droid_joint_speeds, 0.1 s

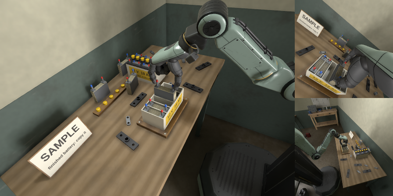R joints -24 0 131 -14 -96 18, 496 156 153, 0 1 -100, 100 1 1, 45, tips 19 13 149, 20 99 150, 8 54 76, -14 51 67. Torso joints 678. Base. Camera 279 571 539, 42 -58 -70, -85 -52 -9

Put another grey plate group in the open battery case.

[0.00, -0.04, -0.03, 0.00, 0.07, 0.01, 0.74, 0.000, 0.000, 0.000, 0.000, 0.000, 0.000, 0.000, 0.000, 0.000, 0.000, 0.000, 0.000, 0.000, 0.000, 0.000, 0.00]
